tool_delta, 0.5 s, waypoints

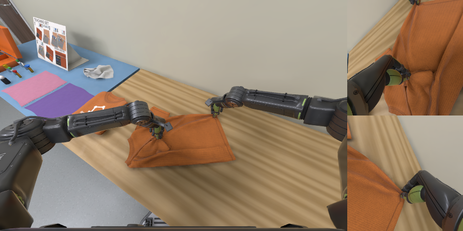R 213 558 476, 3 100 -7, -18 7 98, 0, tips 13 39 125, 17 50 125, 4 48 126, -13 47 122, -28 49 109. L -73 554 334, -10 97 -22, -44 -24 -86, 0, tips 16 -46 124, 24 -51 126, 3 -48 126, -13 -47 122, -28 -49 109. Base. Head 0 50. Camera 590, 0 77 64, 100 0 0

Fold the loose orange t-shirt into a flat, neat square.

R500500500500500500501t504524491i502485494m501492496r500500500l500500500 L499496502506499502500t500506499i497493500m501489500r500488500l498487501 B500500500 E500500
